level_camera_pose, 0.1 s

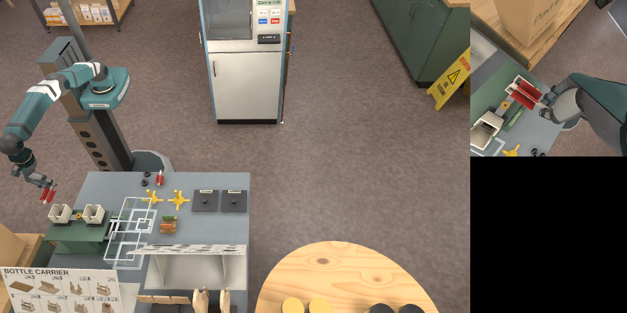R -791 998 721, 60 80 -4, -79 60 10, 4, tips 15 36 124, 23 55 126, 7 56 125. Base. Camera 2067, -4 76 64, 100 5 0
R302750430560580496421560510004t500500500i500500500m500500500 B500500500

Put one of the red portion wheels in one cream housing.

R302750430560580496421560510000t503519493i498489496m499493497 B496500501
